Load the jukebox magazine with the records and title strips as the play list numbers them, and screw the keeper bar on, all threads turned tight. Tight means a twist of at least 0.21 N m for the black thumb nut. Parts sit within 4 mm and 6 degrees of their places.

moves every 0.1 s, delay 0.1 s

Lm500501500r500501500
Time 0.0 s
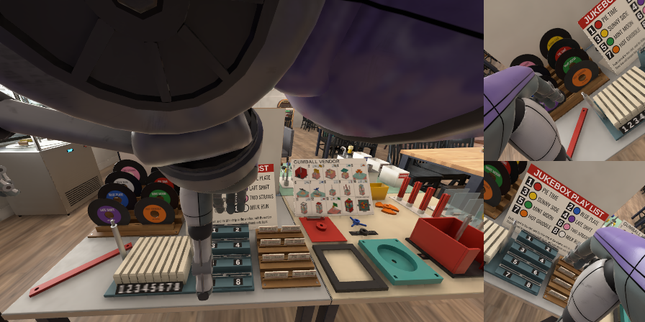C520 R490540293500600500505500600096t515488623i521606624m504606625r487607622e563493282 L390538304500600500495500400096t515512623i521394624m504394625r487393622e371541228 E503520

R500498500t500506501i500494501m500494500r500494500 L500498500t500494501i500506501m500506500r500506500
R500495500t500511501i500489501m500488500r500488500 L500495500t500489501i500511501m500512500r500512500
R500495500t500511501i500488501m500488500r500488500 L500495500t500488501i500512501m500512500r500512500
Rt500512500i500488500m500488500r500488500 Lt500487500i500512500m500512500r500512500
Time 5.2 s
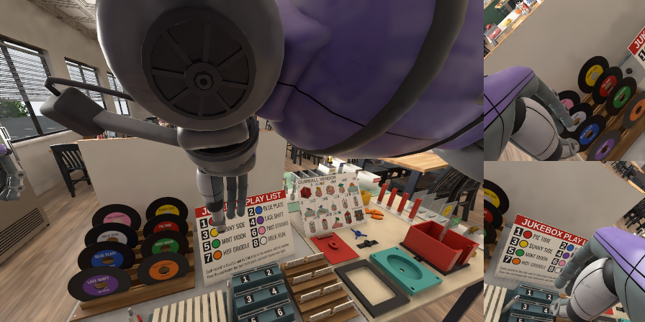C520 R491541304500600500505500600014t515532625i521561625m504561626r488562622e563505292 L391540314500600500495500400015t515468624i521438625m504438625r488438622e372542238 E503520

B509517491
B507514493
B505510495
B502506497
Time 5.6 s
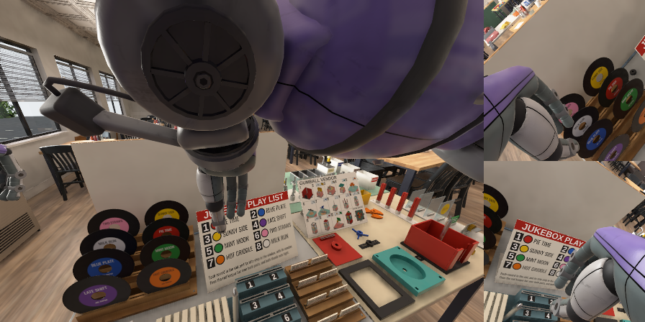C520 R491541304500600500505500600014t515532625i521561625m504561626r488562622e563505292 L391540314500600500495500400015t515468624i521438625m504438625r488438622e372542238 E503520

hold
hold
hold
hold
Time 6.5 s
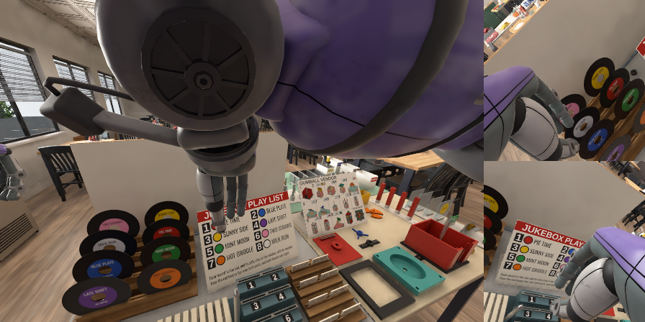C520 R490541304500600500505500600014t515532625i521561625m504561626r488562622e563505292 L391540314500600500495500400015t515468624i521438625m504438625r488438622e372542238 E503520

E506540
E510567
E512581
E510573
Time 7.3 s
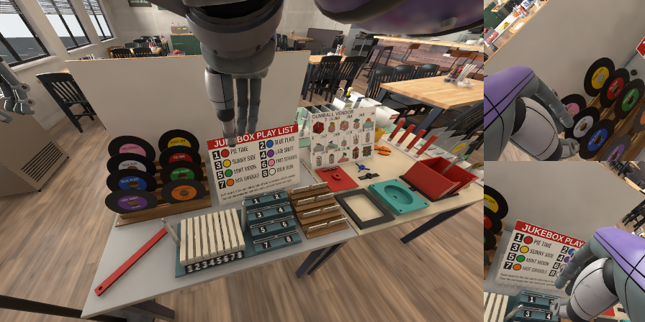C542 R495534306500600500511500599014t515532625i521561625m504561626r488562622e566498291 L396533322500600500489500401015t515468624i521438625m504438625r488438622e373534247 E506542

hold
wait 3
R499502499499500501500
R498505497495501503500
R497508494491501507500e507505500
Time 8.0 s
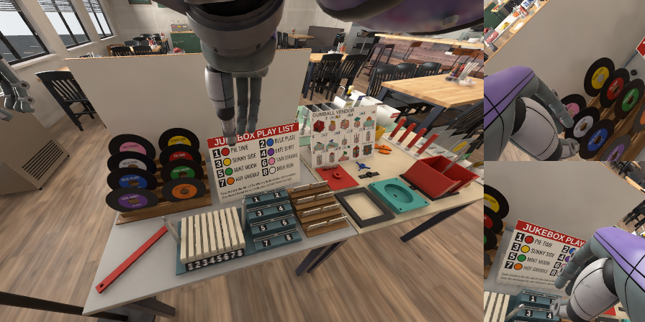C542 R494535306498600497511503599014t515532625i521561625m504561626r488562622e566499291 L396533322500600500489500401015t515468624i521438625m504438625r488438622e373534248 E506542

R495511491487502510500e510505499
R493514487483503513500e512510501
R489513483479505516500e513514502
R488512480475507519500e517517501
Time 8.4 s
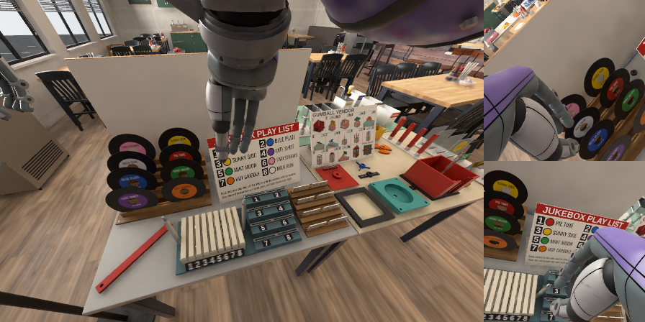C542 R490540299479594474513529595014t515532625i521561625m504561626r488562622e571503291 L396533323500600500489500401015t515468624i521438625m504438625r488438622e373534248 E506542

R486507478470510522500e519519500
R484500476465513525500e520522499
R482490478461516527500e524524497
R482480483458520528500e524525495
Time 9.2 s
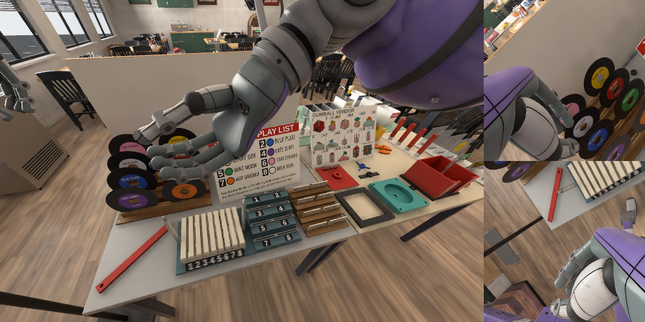C542 R476524288413495450489599509014t515532625i521561625m504561626r488562622e588520288 L396533323500600500489500401015t515468624i521438625m504438625r488438622e373534248 E506542

R517462561438534528500e527530482
R531476575437534526500e525529480
R545493588434536526500e525528477
R558515590435535524500e524526475
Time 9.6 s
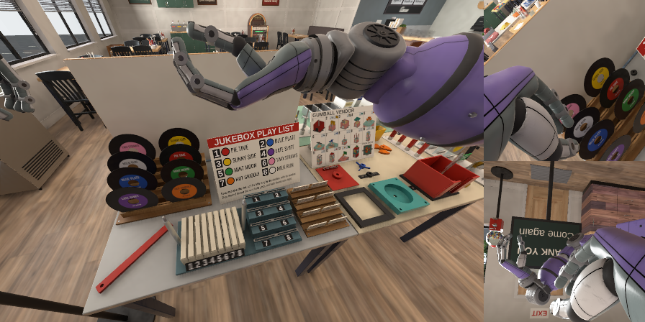C542 R485508319419447527442562447014t515532625i521561625m504561626r488562622e599532281 L396533323500600500489500401015t515468624i521438625m504438625r488438622e373534248 E506542

R570538589433536524500e522524473
R577557576435535524500e520520472
R580576562435535524500
R574587544438533523500
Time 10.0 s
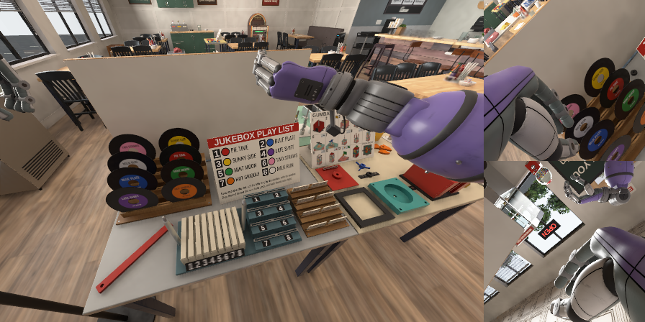C542 R521533359473500596406477474014t515532625i521561625m504561626r488562622e610543268 L396533323500600500489500401015t515468624i521438625m504438625r488438622e373535248 E506542

R565588526442532523500
R559588510446532522500
R552583494451530519500
R547578483455529517500
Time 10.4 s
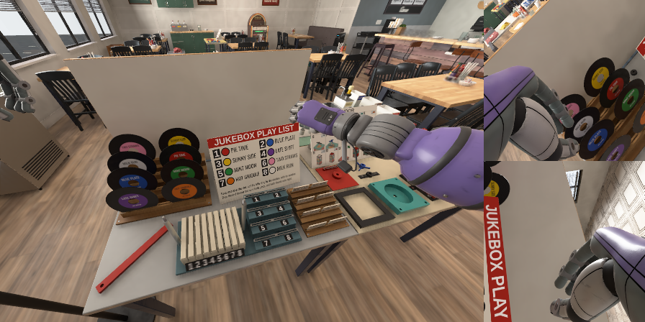C542 R548573364502569572423455545014t515532625i521561625m504561626r488562622e613549261 L396533323500600500489500401015t515468624i521438625m504438625r488438622e373534248 E506542

R541569476460528515500
R534559472465526512500
R527548470471522510500
R522539471475519508500
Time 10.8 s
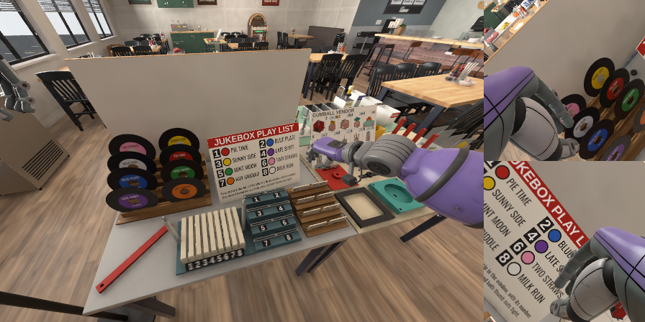C542 R563600350504596526456478587014t515532625i521561625m504561626r488562622e615552256 L396533323500600500489500401015t515468624i521438625m504438625r488438622e373534248 E506542

R517531474479516505500
R512521480485512503500
R507514486490508502500
R504507492494504501500
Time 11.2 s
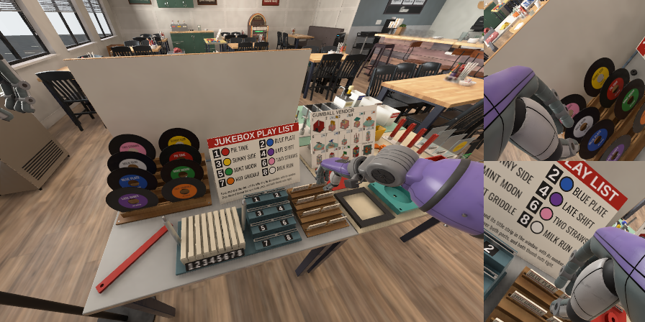C542 R568610340500600502475498597014t515532625i521561625m504561626r488562622e615552253 L396533323500600500489500401015t515468624i521438625m504438625r488438622e373534248 E506542

R501502498
R500500500500500500500
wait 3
L500501501
L500502502500499499500
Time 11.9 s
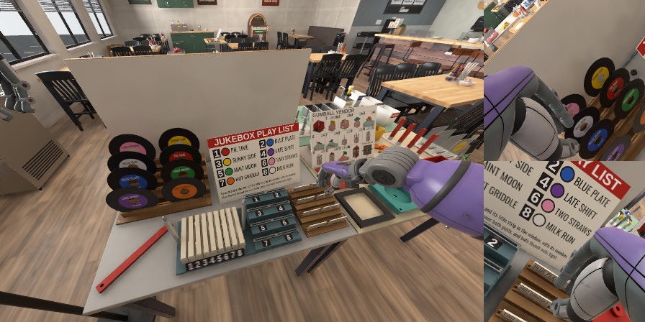C542 R569611339500600500475500597014t515532625i521561625m504561626r488562622e615552253 L396533323500600500489500401015t515468624i521438625m504438625r488438622e373534248 E506542

L499504504500498497500
L499507506500498496500
L499509508499498496500e501507502
L499511510499497495500e501508504
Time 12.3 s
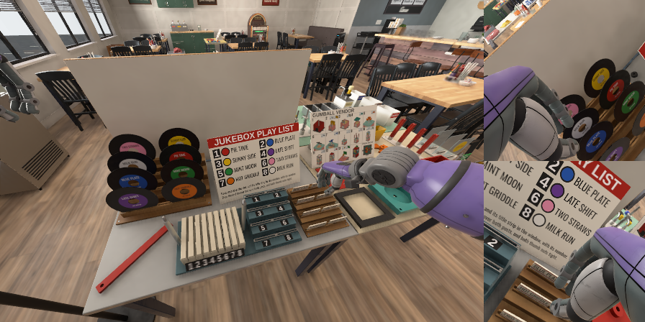C542 R569611339500600500475500597014t515532625i521561625m504561626r488562622e615552253 L396535325504600500491500400015t515468624i521438625m504438625r488438622e373536248 E506542

L500512512500496494500e501508504
L501515514500496493500e502509506
L502516516499496492500e502510507
L504518519499495492500e503511509
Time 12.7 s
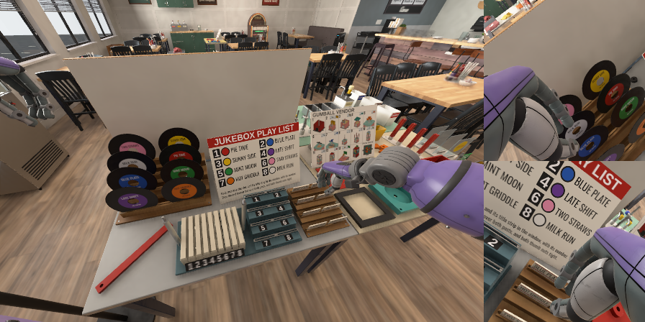C542 R569611340500600500475500597014t515532625i521561625m504561626r488562622e615552254 L396541330514599499497500400015t515468624i521438625m504438625r488438622e373539250 E506542

L505522520499495492500e503512509
L507519522499496491500e504510511
L510523524498496491500e505511513
L513522525499495492500e505510513
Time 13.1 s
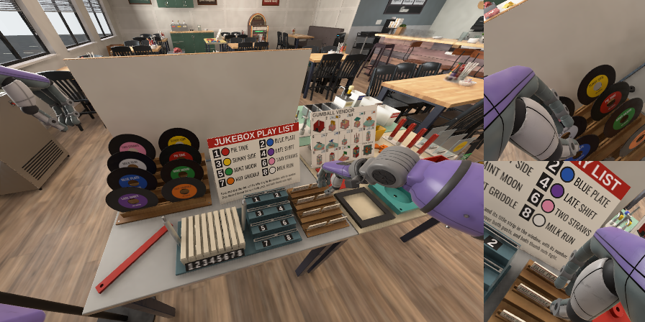C542 R569611339500600500475500597014t515532625i521561625m504561626r488562622e615552253 L399548338525597498503497400015t515468624i521438625m504438625r488438622e374543254 E506542

L515524526499495493500e506509515
L517522527499496493500e507507518
L519520527499497494500e507504518
L521522528498497495500e508503519
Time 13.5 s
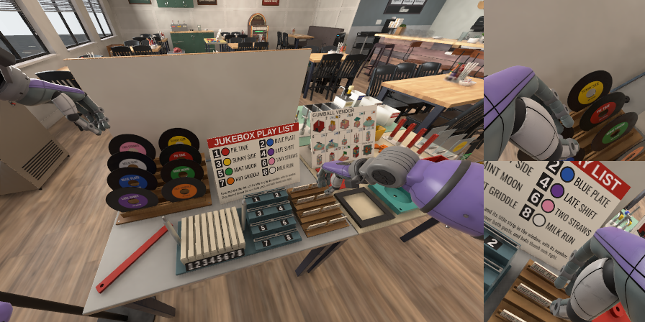C542 R569611339500600500475500597014t515532625i521561625m504561626r488562622e615552253 L406559350537593497509494401015t515468624i521438625m504438625r488438622e378547263 E506542

L522520527499497496500e508500519
L522518527500497497500e508497518
L522517525500497499500e509496519
L520514524500497500500e509494518
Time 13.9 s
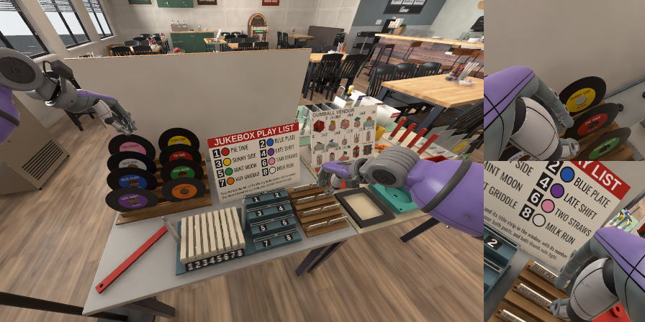C542 R569610339500600500475500597014t515532625i521561625m504561626r488562622e615552253 L415566360542591497512491401015t515468624i521438625m504438625r488438622e381547269 E506542

L518512523500497501500e509492517
L517511522501497501500e509490518
L514508519501497502500e508489515
L510507517501497503500e507489512
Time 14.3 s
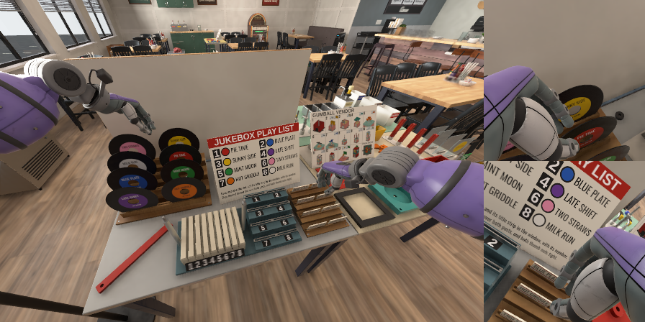C542 R569611339500600500475500597014t515532625i521561625m504561626r488562622e615552253 L424572371541591498516491402015t515468624i521438625m504438625r488438622e386542279 E506542

L508504517502498504500e507488511
L506503515502498504500e507488511
L503501514502497504500e506488509
L501500512503498504500e505488507
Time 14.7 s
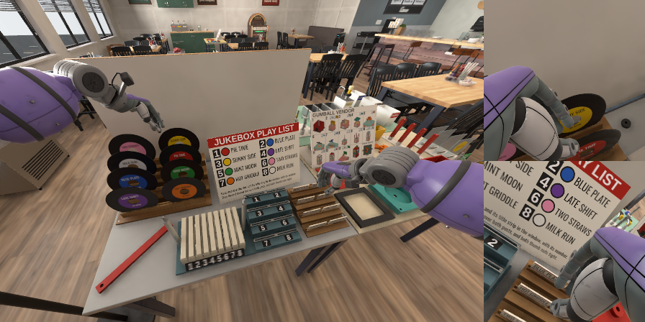C542 R569611339500600500475500597014t515532625i521561625m504561626r488562622e615552253 L427574378536593502520494402015t515468624i521438625m504438625r488438622e389537284 E506542

L500499511503498504500e505489507
L499498509502498504500e504490505
L499499507501498503500e504492505
L498498506501499502500e503494503
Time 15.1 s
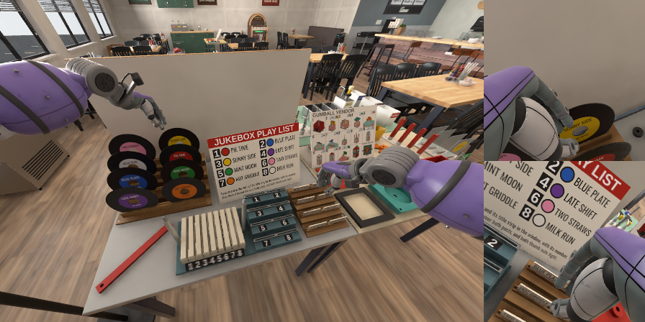C542 R569611339500600500475500597014t515532625i521561625m504561626r488562622e615552253 L426574383530595505523498403015t515468624i521438625m504438625r488438622e391533286 E506542

L498498504501499502500e502495502
hold
hold
L500500500
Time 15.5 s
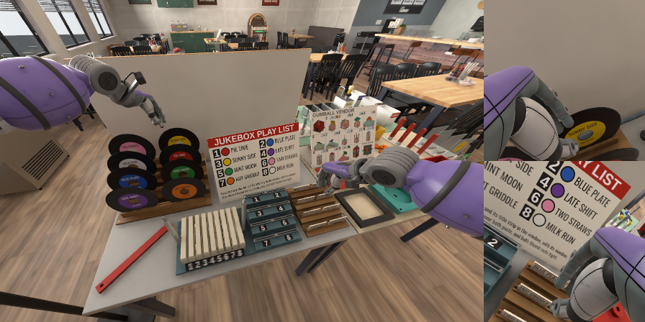C542 R569611339500600500475500597014t515532625i521561625m504561626r488562622e615552253 L426573384528596507525500403015t515468624i521438625m504438625r488438622e391532286 E506542

hold
hold
R499509505 L500512500
R498519510 L500526500
R496530516 L500540500
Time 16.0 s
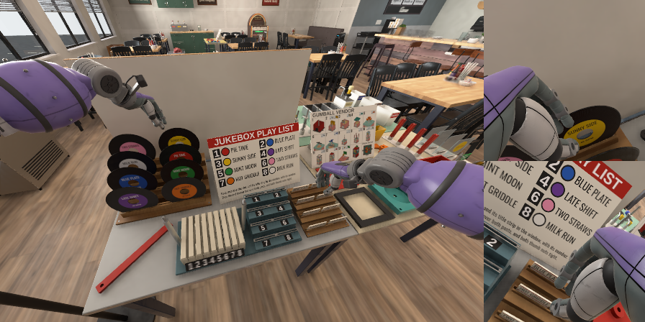C542 R568613341500600500475500597014t515532625i521561625m504561626r488562622e615553254 L426577384528596507525500403015t515468624i521438625m504438625r488438622e391532287 E506542

R495536520 L500545500
R494542521 L500541500
R495543520 L500532500e502509501
R497537513 L500523500501500500500e502505502
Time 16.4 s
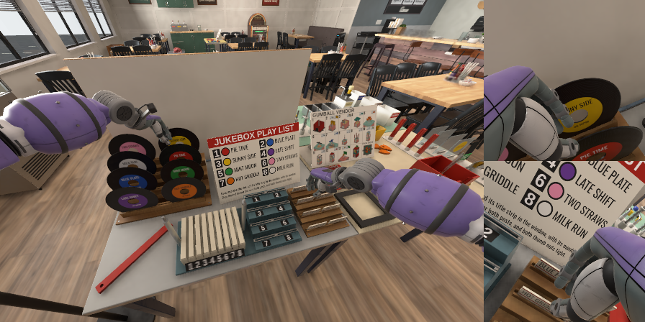C542 R566631350500600499475500597014t515532625i521561625m504561626r488562622e606563263 L426595384528596507524499403015t515468624i521438625m504438625r488438622e392539287 E506542

R498531506 L500519500
R499524502 L500512499
R500519500
R501510500
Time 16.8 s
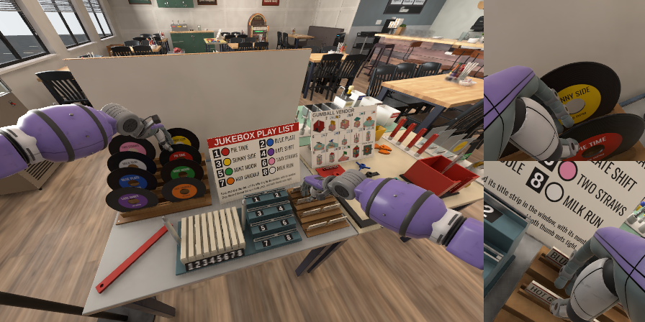C542 R566642352500600500475500597014t515532625i521561625m504561626r488562622e602568265 L426601384528596507524500403015t515468624i521438625m504438625r488438622e393541287 E506542

hold
R500500500
hold
Rt500504500i500498500m500497500r500497500 Lt500497500i500502500m500503500r500503500
Rt500506500i500495500m500494500r500495500 Lt500495500i500505500m500505500r500505500
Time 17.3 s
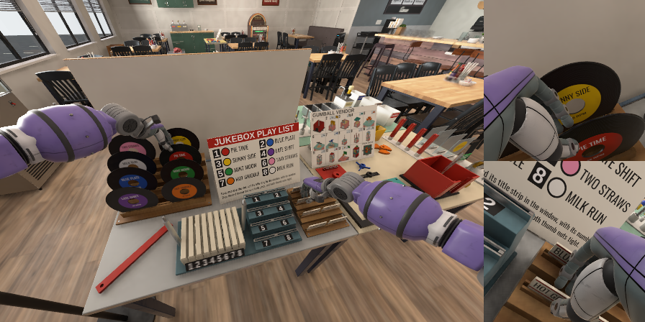C542 R566643352500600500475500597013t515533625i521561625m504560626r488561622e602569265 L426601384528596507524500403014t515468624i521439625m504439625r488439622e393541287 E506542

Rt500506500r500494500 Lt500495500m500505500r500505500
Rt500506500i500495500m500494500r500494500 Lt500496500i500505500m500505500r500505500
Rt500506500i500495500m500494500r500494500 Lt500496500i500505500m500505500r500505500
Rt500502500i500495500m500499500 Lt500496500i500505500m500505500r500506500
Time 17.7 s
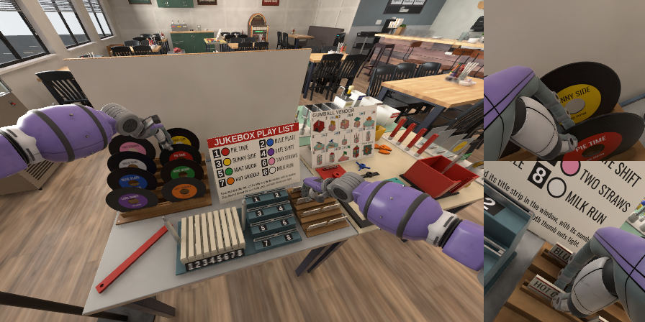C542 R566643352500600500475500597001t515539625i521555626m504554626r487554622e602569265 L426601384528596507524500403002t515462624i521445626m504446626r487445622e393541287 E506542

Rt501506498i499498499m500498499r500496499 Lt500496500i500505500m500504500r500504500
Rt501512496i499497498m500497498r500498499 Lt500497499i500502499m500501499r500505500
Rt502518493i499495497m500496497r500497499 Lt501491496i500504497m500501498r500502499
Ri500494497 Lt501485494i500506496m500503498r501503498
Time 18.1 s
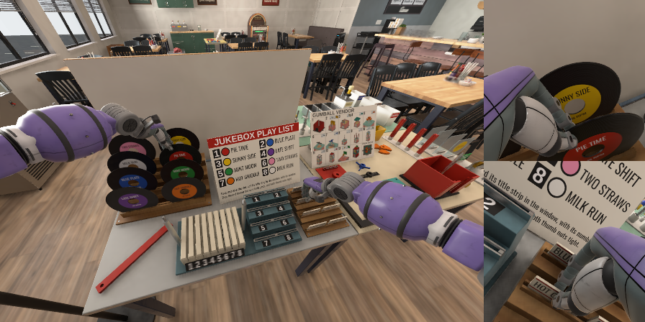C542 R566643352500600500475500597000t515539625i521553625m504553626r487553622e602569265 L426600384528596507524500403000t515462625i521449626m504448625r487449623e393541287 E506542

R500499501m501496498 L500499501r501503498
R500491501m501495498r501496498 L500489501i499506498m500504499
R500481500r501495498e507489500 L500478500r500503499
R500469500t501515494e510483499 L500466500
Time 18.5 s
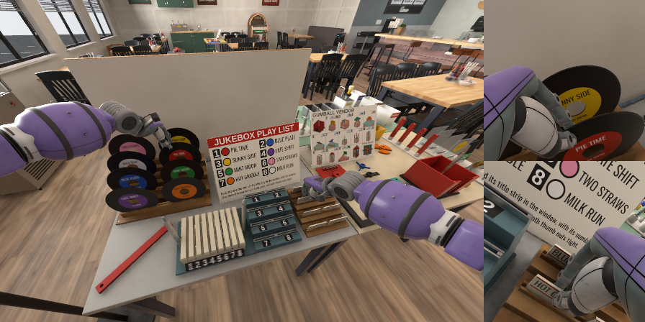C542 R565639352500600500475500597000t516541624i522555625m504553625r487551622e603566265 L426596384528596507524500403000t515461624i521448625m504448625r487448622e392540287 E506542

R499462498i499491497r501498499 L500458500i500507497
R491460493500499499500 L500448500
R481466485 L500443499
R469479476501498498500 L502438495e499477499
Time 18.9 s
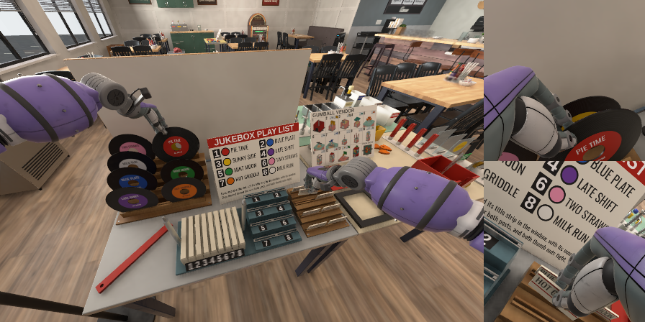C542 R563625350501600501475500597000t516541624i521555625m504553625r488551621e607561264 L426578384528596507524500403000t515460624i521447625m504449625r487450622e391535286 E506542

R460493469501497497500r499500500 L504445489500502500500
R456500465501496496500 L507463480500513499500
R455500465501496496500 L510483473501525499500
R455501465501497497500t500515495r501498499e490512506 L512497466501531499500
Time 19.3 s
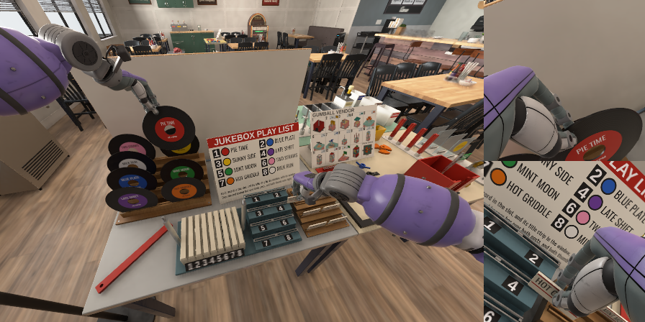C542 R546621336506600503470499596000t516541624i521555625m504553625r487551622e607562262 L428559378529595504512501401000t515460624i522447625m504449625r487450622e389527284 E506542

R455501465502497497500e486513509 L515501461501532499500
R455501465502496496500 L516502458501532499500
R457504466501496496500 L516502457501532498500
R468516474500497497500r500499500 L516503458501532498500
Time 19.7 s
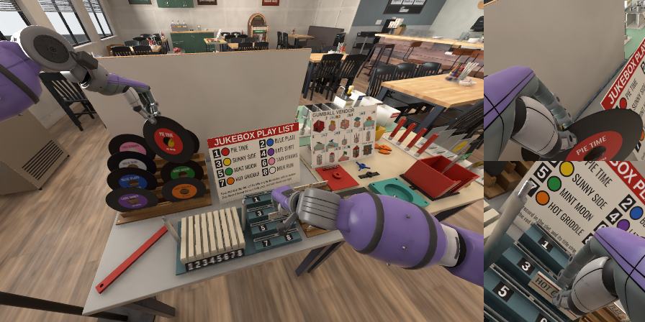C542 R525622320511599506465498594000t516541625i521555625m504553625r488551621e599571266 L435559358529595491461503408000t515460624i522447625m504449625r487450622e382530274 E506542

R479528483 L517503458501533498500
R491535492 L517502458501532499500
R497534498 L517502458501532499500
R500531500e496509495 L517503457500532499500e499500497
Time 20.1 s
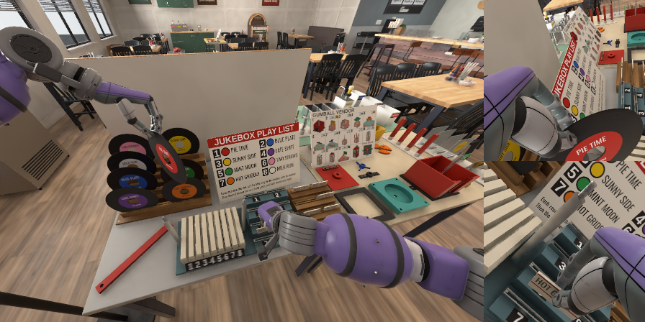C542 R520636315513599506464499593000t516541625i521555625m504553625r487551622e594579265 L442559340523595481423506436000t515460624i522447625m504449625r487450622e380532270 E506542

R500525500e497506497 L516503460500531498500e500499500
R500516500 L516505463501533498500
L514512468501531499500
Rt499515494m500497498 L510527476500520499500
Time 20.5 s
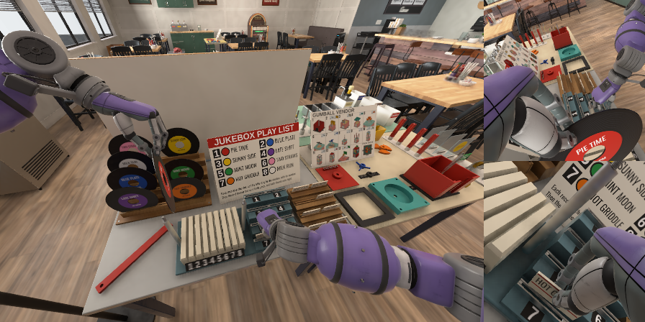C542 R520642315513599506464499593000t516541625i521555625m504553625r487551622e593581264 L448562324514596475403508477000t515460624i522447625m504449625r487450622e381533271 E506542

L507543483499508500500
L503551490
L501550496
L500550500
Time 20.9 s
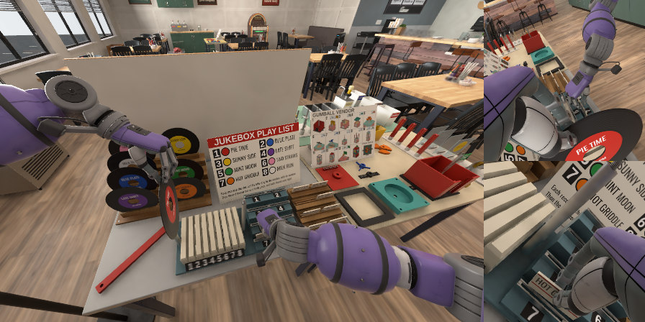C542 R520642315512599506464499593000t515541624i521555625m504553625r487551622e593581264 L450579319512595473402508484000t515460624i522447625m504449625r487450622e380536270 E506542

L500547501e502509502
L500540500
L500529500
L500517499
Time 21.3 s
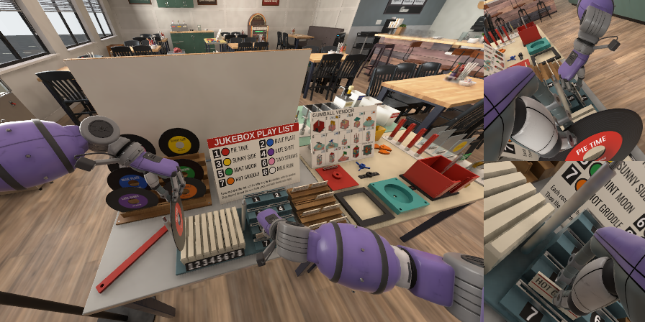C542 R520643316513599506464499593000t515541624i521555625m504553625r487551622e593581264 L450598319513595473402508484000t515460624i522447625m504449625r487450622e381541270 E506542

L500505500
hold
hold
R501502499501498501500 L500500501500501499500
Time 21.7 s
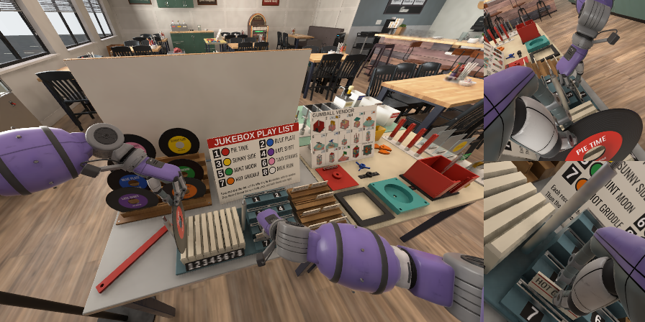C542 R520643316512599506464499593000t515541624i521555625m504553625r487551622e593581264 L450600319513595473402508483000t515460624i522447625m504449625r487450622e381543271 E506542

R501504498502497502500 L500501502501502498500
R501504499501498502500 L500504501
R500504500 L500507500i499509496m501503498
R499504500 L500510500
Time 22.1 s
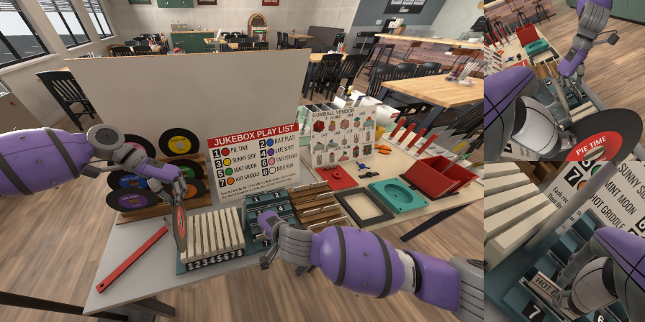C542 R520644315510599508461497592000t515541624i521555625m504553625r487551622e594581262 L450602320514595473402510485000t515460624i521448625m504449625r487450622e381543271 E506542

R498505499 L500512500
R497505499500500501500 L500517500
R497504499500500502500 L500522500
R500503500499500504500t498514494m500497499r500498499 L500524500
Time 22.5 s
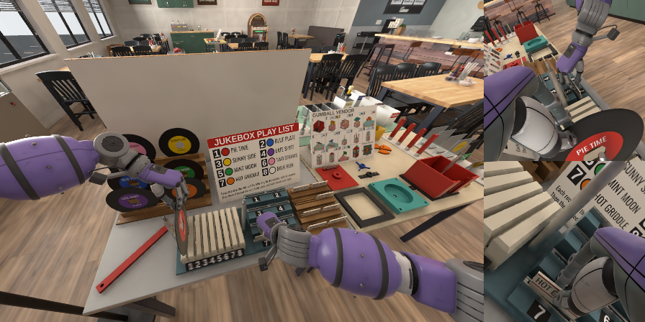C542 R519646315509599508461496592000t515541624i521555625m504553625r487551622e593582262 L450609320514595473402510485000t516460624i522448625m504449625r487450622e382546272 E506542

R503503501498500507500 L500522500
R504503501498500509500 L500517500
R504502501498500508500 L500512500
R502501501499500505500 L500505500
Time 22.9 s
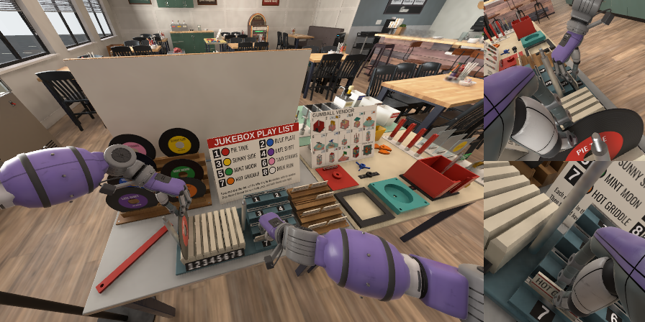C542 R520647315499600505462495592000t515541624i521555625m504553625r487551622e596581260 L450616320514595473402510485000t516460624i522448625m504449625r487450622e383549273 E506542

hold
L500500500
hold
Rt499511496i499493497m500498499 Lt500490497i499506498m500502499
Rt500504499i500498499m500499500r500499500 Lt500497499i500502499m500501500
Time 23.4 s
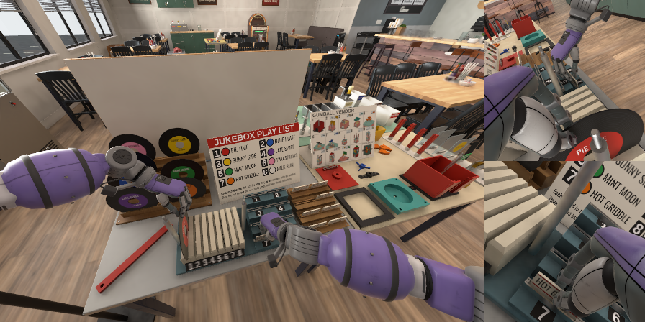C542 R520647315496600505462494592000t515541624i521555625m504553625r487551622e597581259 L450617320514595473402510485000t516460624i522448625m504449625r487450622e384549273 E506542

Rt500499500i500501500m500501500r500501500 Lt500501500i500499500m500499500r500499500
Rt500499500i500501500m500502500r500502500 Lt500501500m500499500r500498500
Rt500499500i500502500m500503500r500503500 Lt500502500i500498500m500498500r500497500
Rt500498500i500503500m500503500r500503500 Lt500502500i500498500m500497500r500497500
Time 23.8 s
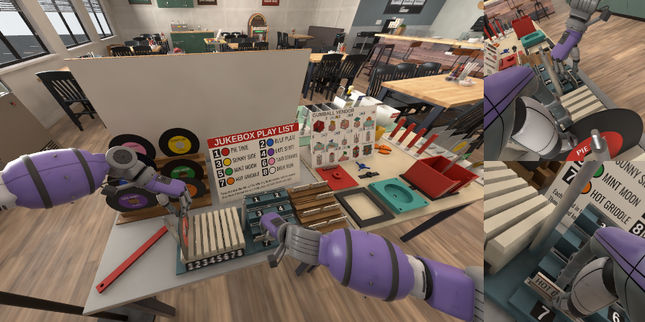C542 R520647315496600505462494592001t515538625i521556625m504554625r487552622e597581259 L450617320514595473402510485001t516462624i522446625m504447625r487449621e384549273 E506542

Rt500494499i500505500m500508500r500507500 Lt500506500i500494500m500493500r500493500
Rt500494500m500509501r500508500 Lt500505500i500494500m500493500r500492500
Rt500496500m500509501 Lm500494500r500492500
Ri500503500m500509502
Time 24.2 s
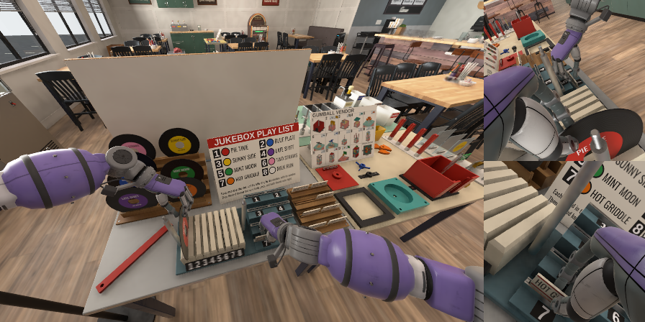C542 R520647315496600505462494592010t515533624i521560625m504558624r487559621e597581259 L450617320514595473402510485012t515468624i522440625m504440625r487441621e384549273 E506542

R500498501i500503501r500503500 L500499500
R500488501m500509503 L500489500e498492500
R499475502 L499476501i499499500
R499463501i500499500m500500501r501500500 L498460502
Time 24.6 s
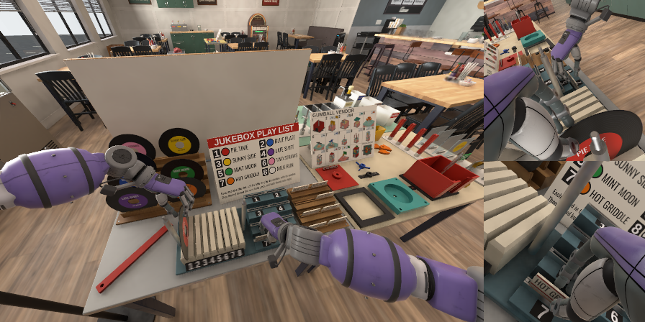C542 R520644315496600505462494592017t515532624i521563626m504566626r487563621e598579259 L450614320514595473402510485015t516468624i522439625m504438625r487437621e383546273 E506542

R503456502m500496500r500499500e510480510 L494453504499498500500
R515462512499501499500m500495499e514475508 L482461512500489502500
R529477524498502499500e515475503 L469479520501479505500
R538488533499502500500e514477499 L457490528501471506500
